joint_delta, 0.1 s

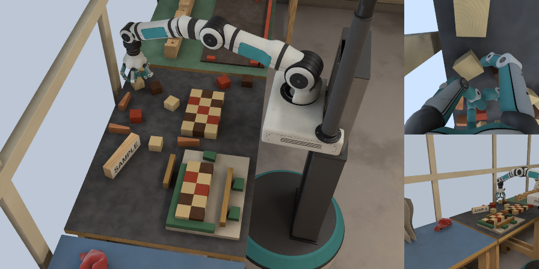R joints 11 74 39 0 67 -145, 786 -139 57, 0 1 -100, -69 72 1, 39, tips 0 28 100, 39 -12 146, 16 22 109, -16 22 109, -38 -12 147. Torso joints 724. Base. Camera 96 1303 1467, 17 -63 -76, -97 -25 -1

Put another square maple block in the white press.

R500521488500490500499t500500500i500500500m500500500r500500500l500500500 B500500500
